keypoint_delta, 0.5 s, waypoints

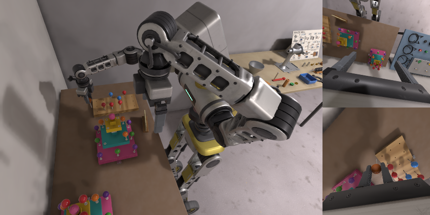R -367 799 817, 2 100 5, 11 -5 99, 26. L 6 356 337, 0 100 0, 29 0 -96, 110. Base. Camera 962, 6 71 70, 100 -9 0

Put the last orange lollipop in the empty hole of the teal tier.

R553456353516499499480502487 L500500500500500500500500500 B500500500
